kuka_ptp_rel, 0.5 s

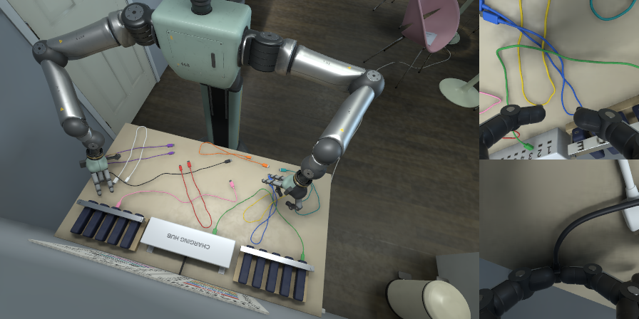R joints 73 61 -99 103 -56 -37 72, 553 -381 8, 38 -20 -90, 58 81 7, 2, tips 0 -12 129, 23 94 136, 0 8 130, -23 83 143. L joints 103 84 -109 111 -70 2 -13, 464 440 138, 20 -15 -97, 63 78 1, 25, tips 0 23 129, 23 -103 129, 0 -20 131, -23 -103 129. Torso joints 769. Base. Camera 768 305 966, -46 -8 -89, -26 96 5

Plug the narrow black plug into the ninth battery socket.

R: PTP_REL {A1 0.74, A2 3.29, A3 3.03, A4 4.89, A5 -1.84, A6 0.55, A7 8.48}
R: GRIP(0.0)
R: SET_index({index_x 0.0, index_y -3.3, index_z 1.7})
R: SET_ring({ring_x 0.0, ring_y -1.4, ring_z 0.8})
L: PTP_REL {A1 0.02, A2 0.11, A3 0.01, A4 0.07, A5 -0.01, A6 -0.01, A7 -0.04}
L: GRIP(25.3)
